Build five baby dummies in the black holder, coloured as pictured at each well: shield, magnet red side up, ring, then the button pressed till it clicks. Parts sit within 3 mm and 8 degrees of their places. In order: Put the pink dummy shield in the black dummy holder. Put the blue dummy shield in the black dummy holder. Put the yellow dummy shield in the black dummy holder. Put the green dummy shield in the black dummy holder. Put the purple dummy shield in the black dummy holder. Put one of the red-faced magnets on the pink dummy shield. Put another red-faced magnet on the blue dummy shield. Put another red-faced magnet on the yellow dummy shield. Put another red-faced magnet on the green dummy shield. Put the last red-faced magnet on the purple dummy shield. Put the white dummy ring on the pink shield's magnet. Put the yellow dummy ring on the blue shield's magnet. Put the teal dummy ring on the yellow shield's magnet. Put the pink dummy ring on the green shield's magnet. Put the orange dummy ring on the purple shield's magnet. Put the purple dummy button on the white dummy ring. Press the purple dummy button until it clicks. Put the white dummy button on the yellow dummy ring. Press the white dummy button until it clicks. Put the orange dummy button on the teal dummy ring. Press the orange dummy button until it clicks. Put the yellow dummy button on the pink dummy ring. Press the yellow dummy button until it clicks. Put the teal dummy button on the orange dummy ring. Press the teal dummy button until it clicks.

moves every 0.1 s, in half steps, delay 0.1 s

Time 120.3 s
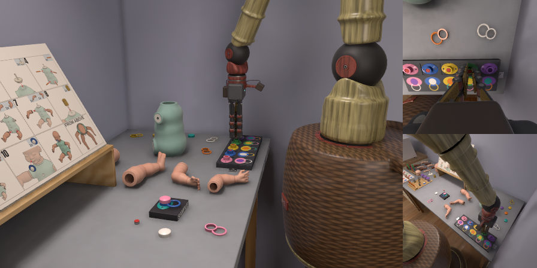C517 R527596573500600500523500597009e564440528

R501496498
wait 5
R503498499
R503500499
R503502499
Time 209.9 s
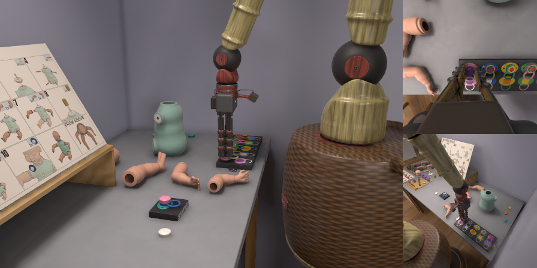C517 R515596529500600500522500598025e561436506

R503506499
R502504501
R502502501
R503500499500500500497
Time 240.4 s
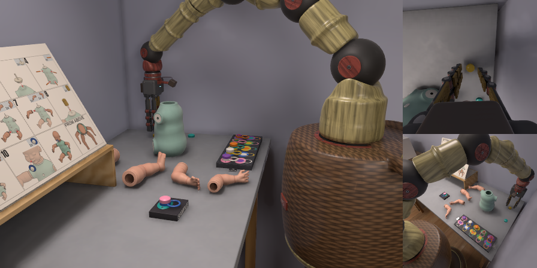C517 R451598607500600500528500596042e522475549

R503516499
R503520499
R504520497
R504514497500500500473
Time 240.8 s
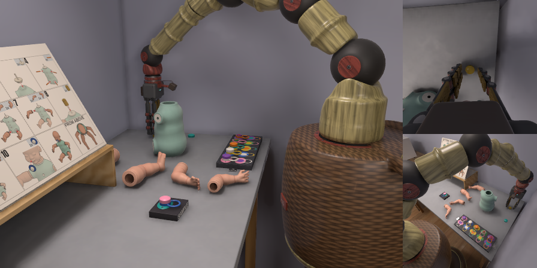C517 R451602607500600500528500596042e522478550

R503506499
hold
hold
hold
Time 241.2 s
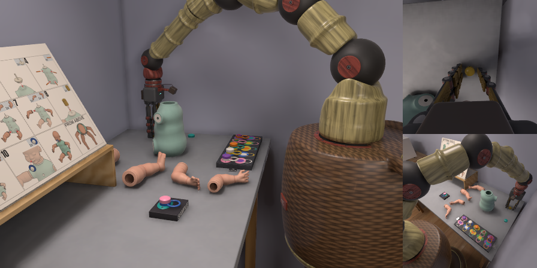C517 R452604607500600500528500596041e521479550

hold
hold
hold
hold
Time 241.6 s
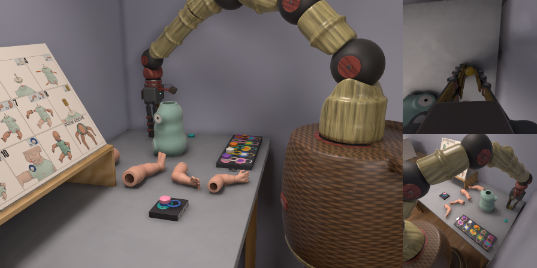C517 R452604607500600500528500596025e521479550

hold
R504496497
hold
hold
hold
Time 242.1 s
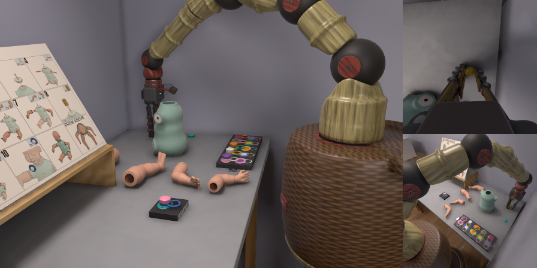C517 R452604607500600500528500596025e521479550

R502484496
R504470497
R510444494
R521426488
R541412480
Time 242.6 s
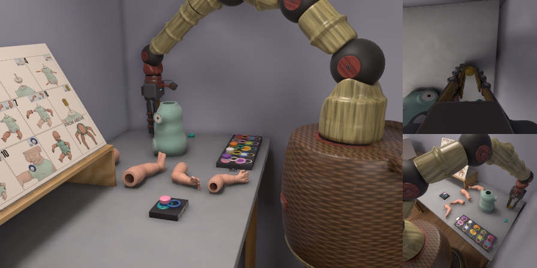C517 R452599607500600500528500596025e523475549

R561418472
R577432464
R588450461
R594472457
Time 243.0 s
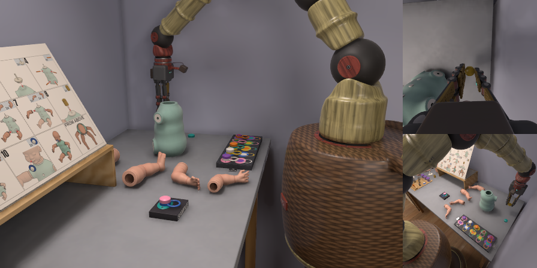C517 R462584602499600501528500596025e534458542

R598488454
R600496455
R600496455
R600496455
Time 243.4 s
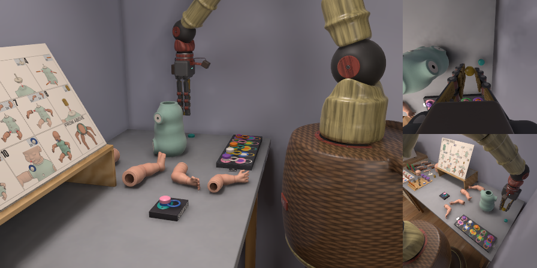C517 R485579592499600500528500596025e547446535

R598498454
R598504454
R597510456
R593528456
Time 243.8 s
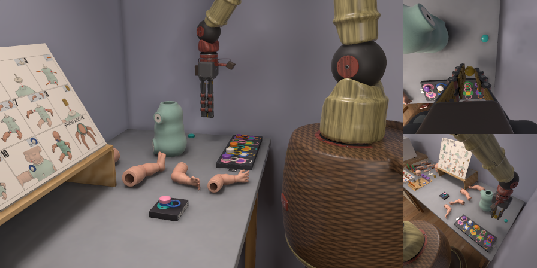C517 R503579584499600500528500596025e559438527

R586544460
R569552469501498498500
R549550477
R528542487
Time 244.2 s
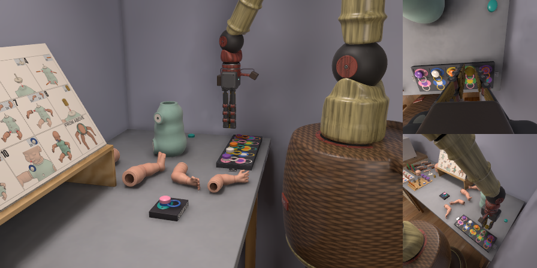C517 R523588575500600500527500596025e565437525

R512532495
R504518495
R502506496
hold
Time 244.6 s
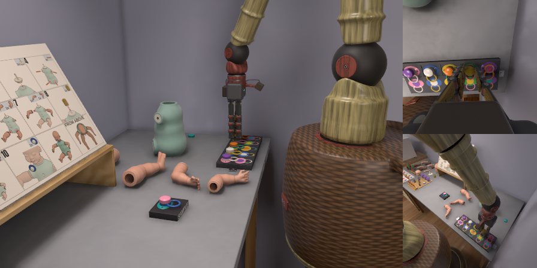C517 R527596573500600500527500596025e564440528

hold
hold
hold
hold
hold
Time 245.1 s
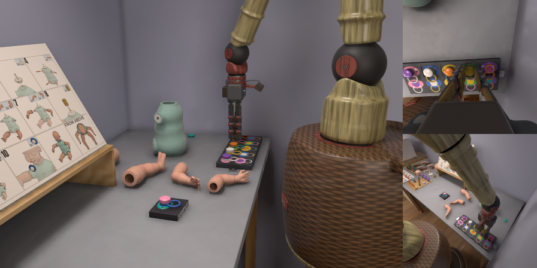C517 R527596573500600500527500596025e564440528

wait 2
R503500499
R503502499
R503504499
R503506499
R504508497
